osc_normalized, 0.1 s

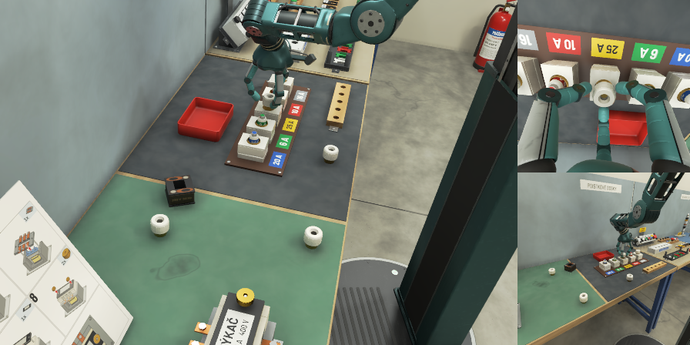R 389 -262 76, 0 0 -100, 67 74 0, 43, tips 0 -30 152, 26 15 153, -26 15 152. Base. Camera 548 881 749, -10 -77 -62, -99 7 8

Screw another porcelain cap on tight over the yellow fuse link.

[-0.002, -0.001, -0.005, -0.001, 0.002, 0.335, 0.43, 0.000, 0.000, 0.000, 0.000, 0.000, 0.000, 0.000, 0.000, 0.000, 0.000, 0.000, 0.000]
